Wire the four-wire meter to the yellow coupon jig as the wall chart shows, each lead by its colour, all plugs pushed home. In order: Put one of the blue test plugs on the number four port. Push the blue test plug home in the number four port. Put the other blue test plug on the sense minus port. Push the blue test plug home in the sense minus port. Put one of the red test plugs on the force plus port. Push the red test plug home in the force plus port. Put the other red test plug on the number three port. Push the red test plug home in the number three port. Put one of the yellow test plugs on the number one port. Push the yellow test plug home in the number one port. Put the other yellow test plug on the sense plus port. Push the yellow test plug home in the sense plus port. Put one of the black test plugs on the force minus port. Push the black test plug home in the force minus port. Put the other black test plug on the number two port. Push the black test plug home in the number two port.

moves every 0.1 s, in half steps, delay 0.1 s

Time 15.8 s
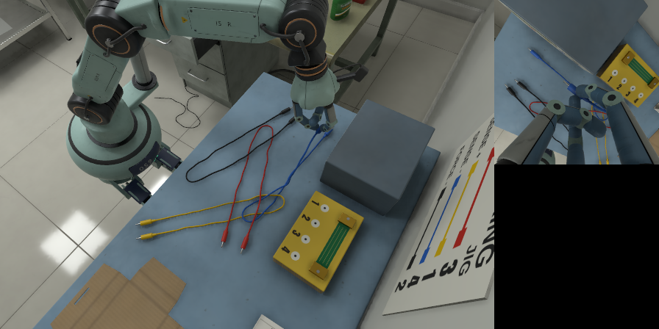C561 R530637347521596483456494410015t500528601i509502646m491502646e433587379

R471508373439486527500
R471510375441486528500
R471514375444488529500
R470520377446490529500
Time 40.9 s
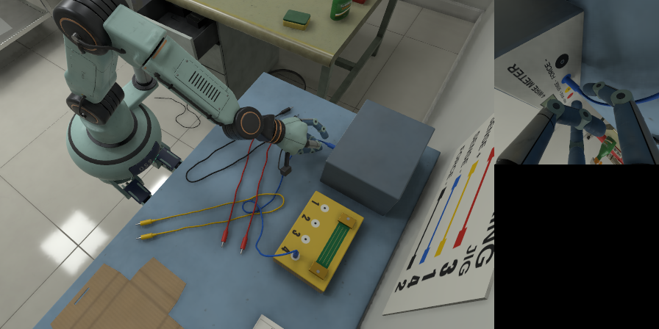C561 R537669359582556513457545579028t500528602i517509646m483510647e424582376

R465452492454472506500
R477454491452470506500
R486458489453470508500
R488458489453470508500
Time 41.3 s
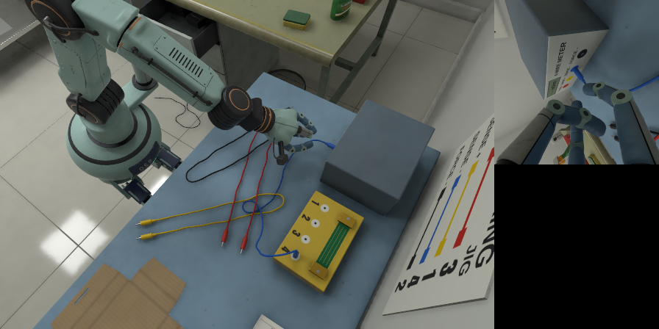C561 R530659357577563509442565549028t500528603i517509646m483510647e414576380

R490458490451466508500
R490460490451464510500
R490462488452464512500
R489464487452462512500
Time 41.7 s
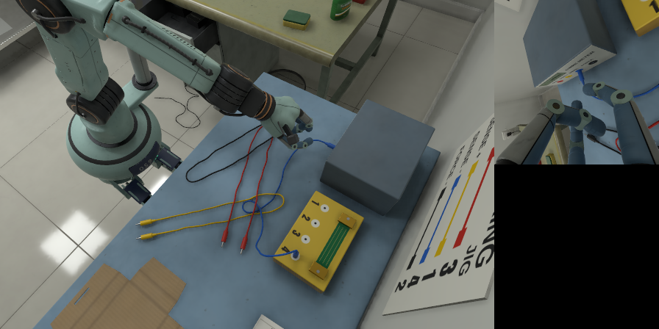C561 R528650355571570503430571506028t500528602i517509646m483510647e409574382

R487468487452460512500
R485470484452458514500
R484474482454458514500
R482478480456456515500
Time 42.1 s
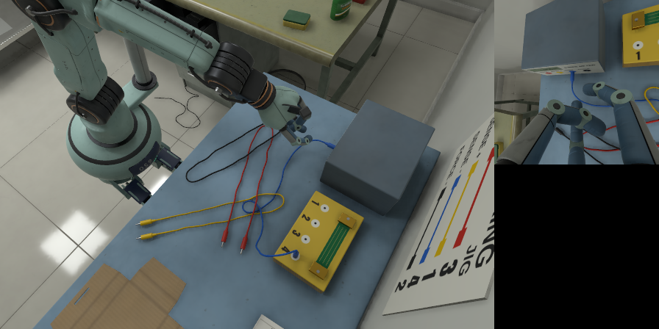C561 R524643351564577497429557460028t500528602i517509646m484510647e406573383

R480482477455456517500
R480486477457458517500
R480492477459456518500
R479496475461454518500
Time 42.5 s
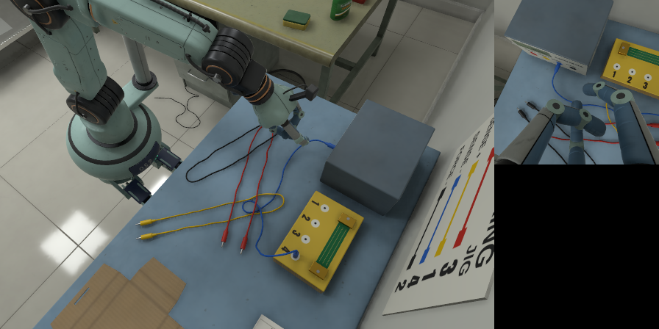C561 R519640346556582490443529423028t500528603i517509646m484510647e405572383

R479498475461454520500
R479500475463454520500
R479502475465454521500
R479502473464452523500
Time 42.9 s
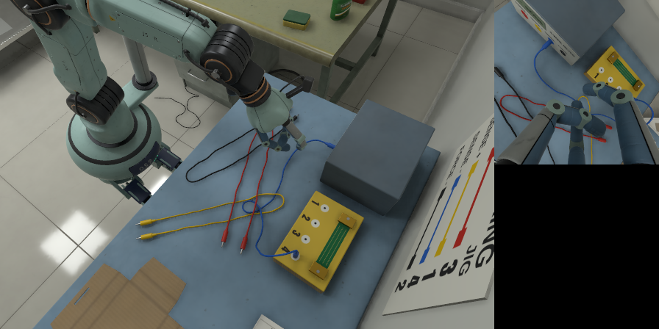C561 R514640340547587484473497404028t500528602i517509646m484510647e406572383

R479500475466452523500
R477502474466452525500
R477502472468452526500
R479500473470452526500
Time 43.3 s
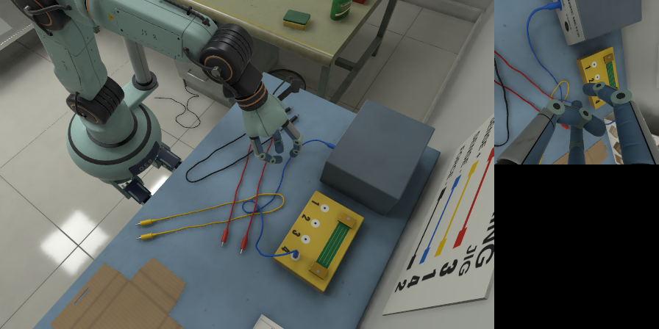C561 R509640334538589477513470405028t500528603i517509646m484510647e406572383

R479500473471450528500
R479500473473450529500
R479502473475450529500
R477500472475450531500
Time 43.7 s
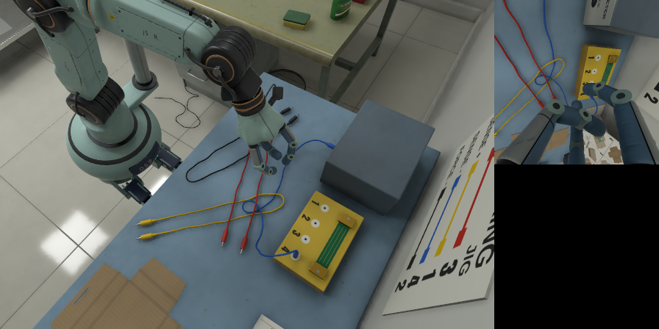C561 R504640328529591471553459426028t500528602i517509646m484510647e407573382

R477502472475450531500
R479506473477450532500
R480510471478448534500
R481512473480450534500
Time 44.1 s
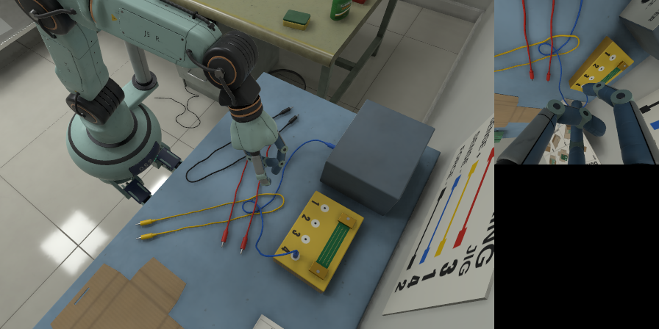C561 R499641322520591464585466460028t500528603i517509646m484510647e409574381

R481516475482450535500
R482520478484452535500
R484526478483452537500
R486530479485450538500
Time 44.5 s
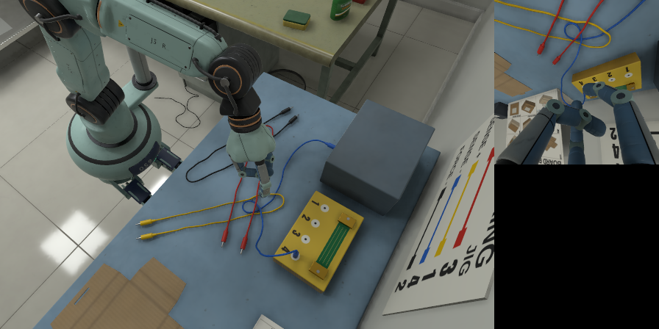C561 R495645316510590458599489499028t500528602i517509646m484510647e411575380

R488530481487450538500
R489532483489452539500
R491536484489452541500
R491538484491452541500
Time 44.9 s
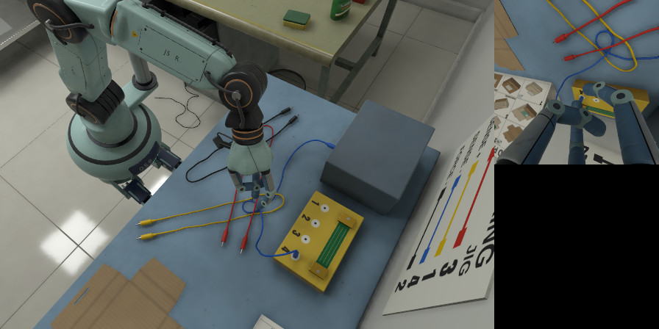C561 R492652312500588452591519536028t500528602i517509646m484510647e415577378

R491542486493454541500
R493544486492452543500
R493546486494454544500
R492548488497456542500
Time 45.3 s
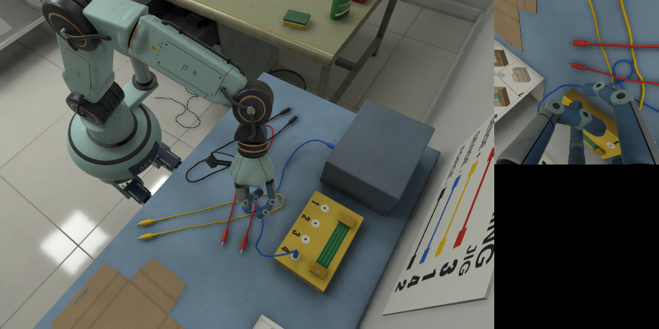C561 R490661308491584446562547563028t500528603i517509646m484510647e420580376

R494548488498460538500
R496544491498466534500
R497534495499480522500
R498526500499490512500
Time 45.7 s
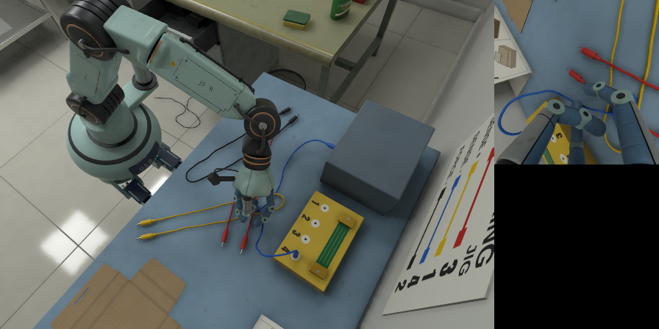C561 R488671306484580442527561575028t500528602i517509646m484510647e426584374

R500514502
hold
hold
hold
R495504485
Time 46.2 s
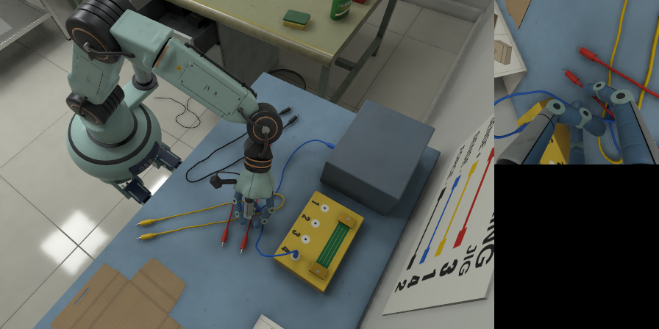C561 R488673306483579441523562575028t500528603i517509646m484510647e428585373

R490508471
R489508467
R490508469
R493518478
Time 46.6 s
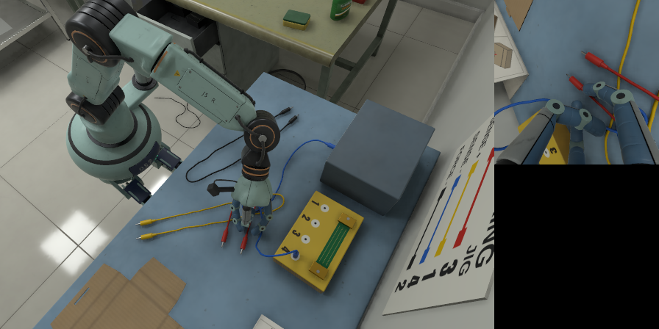C561 R487675301483579441523561576028t500528602i517509646m484510647e428586372

R495526487
R497518493
hold
hold
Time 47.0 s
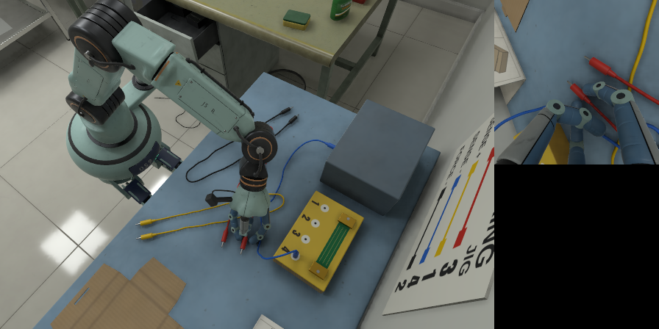C561 R485679298483579441523562575028t500528603i517509646m484509646e429587370

Ri491496501m508495501
hold
Rm508495500
Rm510495498
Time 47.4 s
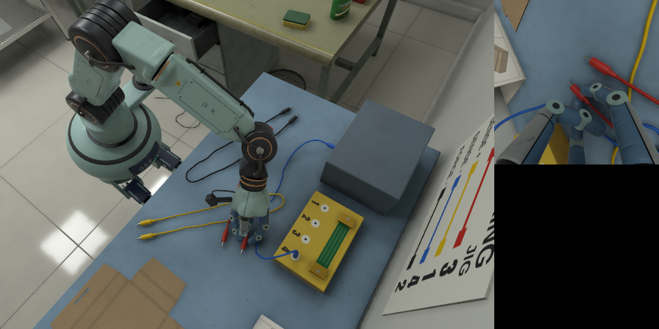C561 R485679298483579441523562575021t500528603i512507648m488507648e429587370

Rm513495497
Rm515495494
Rm517496491
Rm514499493
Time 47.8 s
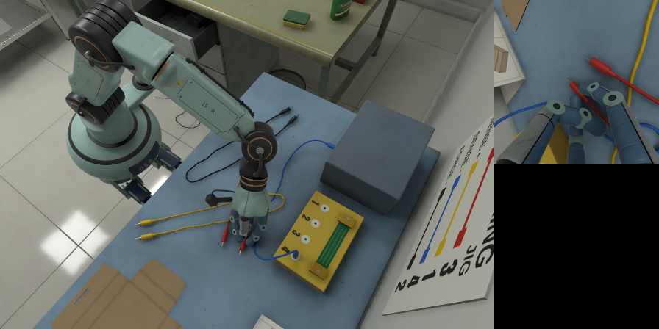C561 R485679298483579441523562575018t500528603i514505649m492503649e429587370

Rt500500499m510503495
hold
hold
hold
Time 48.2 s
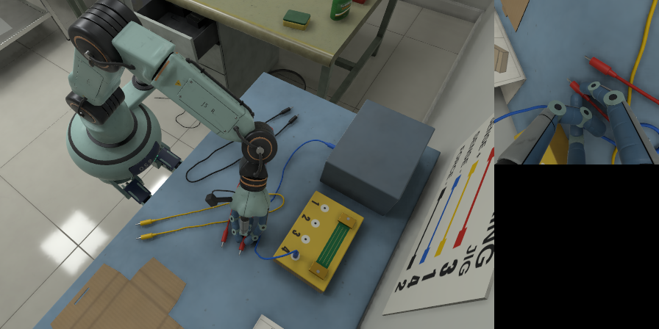C561 R485678298483579441523562575017t500528602i515505650m495503647e429587370

hold
Rt500500501i489498495m500499500
Ri487498495m500499500
Rm501500500
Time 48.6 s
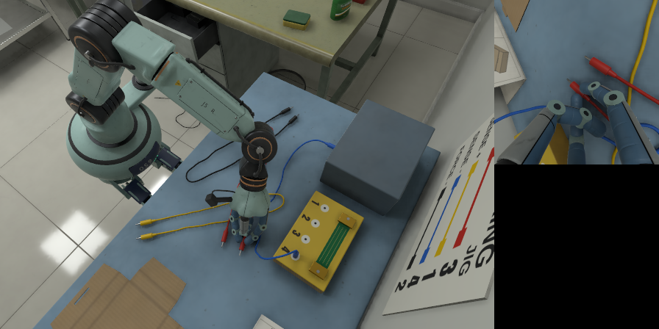C561 R485678298483579441523562575017t500528602i515505649m494503647e429587370

Rm505502499
Rt500500498i491499496m509502497
Ri491499496m514502495
hold
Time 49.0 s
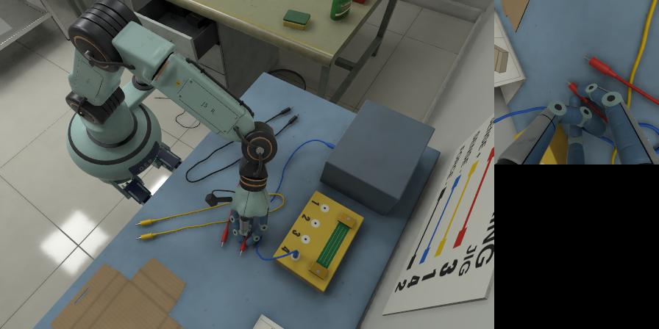C561 R485678298483579441523562575017t500528602i510503648m490503649e429587370

hold
hold
Rt500500501i491497494m506498495
Ri487496492m508498494
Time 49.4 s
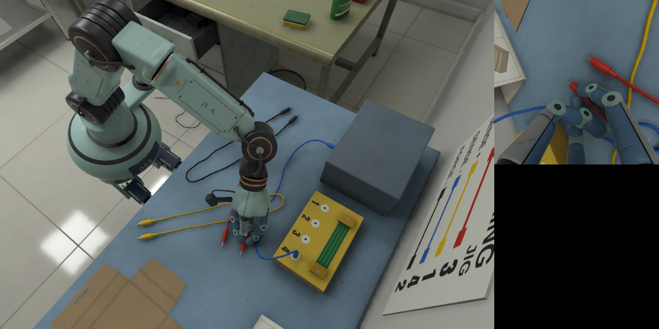C561 R485678298483579441523562575016t500528601i510503648m492503648e429587370

Rt500500502m508498495
Ri488498494
Ri489499495m509500496
Rt500500498
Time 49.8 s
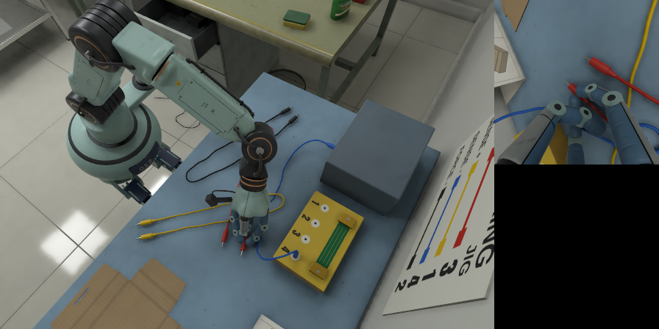C561 R485679298483579441523562575015t500528603i509502646m491502647e429587370

hold
hold
hold
hold
R500480500
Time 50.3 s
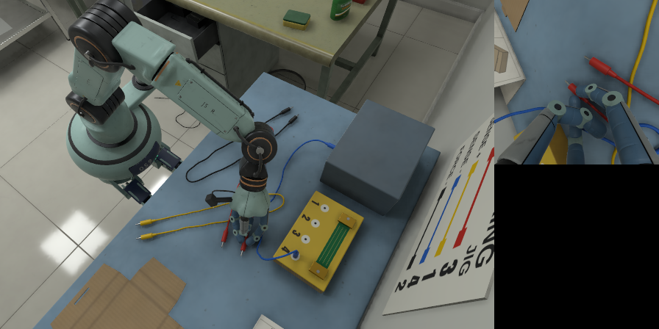C561 R485679298483579441523562575015t500528601i509502646m490502647e429587370

R502456502
R506424510502494500500
R514396520506488501500
R518382531508482502500
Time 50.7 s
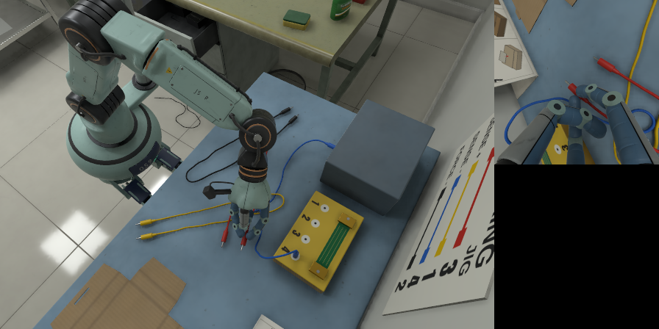C561 R486666299484579441520561577015t500528601i509502646m490502647e426584372

R522378538508478502500
R526380541507476504500
R531382546509474504500
R533390553510472502500
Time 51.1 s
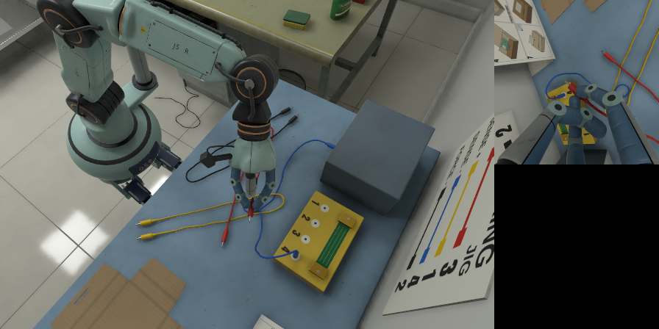C561 R492640308493583444506556583015t500528601i509502646m490502647e418579377

R539398564508472500500
R550424581506470499500
R559460595506468501500
R565496605506466501500
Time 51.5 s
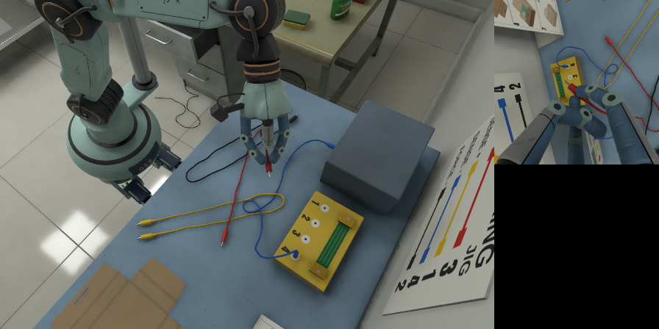C561 R502620324505586449486551585015t500528601i509502646m490502647e417577381

R563526604506466499500
R561542604505466497500
R561552602503466497500
R559558601503468497500
